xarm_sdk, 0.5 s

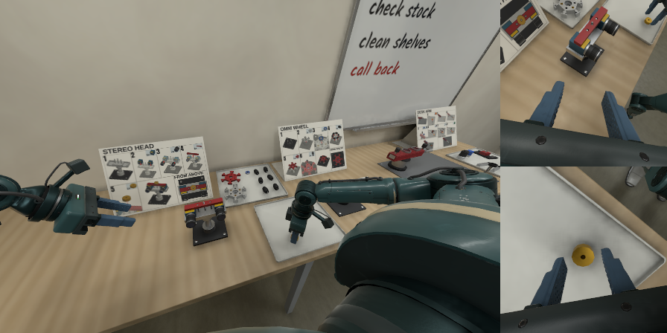R 328 -386 37, 0 0 -100, -55 83 0, 46. L 514 71 249, 9 -66 -75, -99 -13 0, 50. Base. Camera 104 -47 593, 70 -44 -56, -53 -85 0
right.set_servo_cartesian([327.5, -385.5, 37.1, -180.0, 0.3, -146.6])
right.set_gripper_position(355)
left.set_servo_cartesian([514.3, 71.3, 249.2, -179.8, -41.6, -82.6])
left.set_gripper_position(388)
base.move(0.0, 0.0, 0.0)

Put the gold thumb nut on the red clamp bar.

right.set_servo_cartesian([327.6, -385.6, 18.8, -180.0, 0.3, -146.6])
right.set_gripper_position(6)
left.set_servo_cartesian([514.3, 71.1, 249.2, -179.8, -41.6, -82.6])
base.move(0.1, 0.0, 0.0)
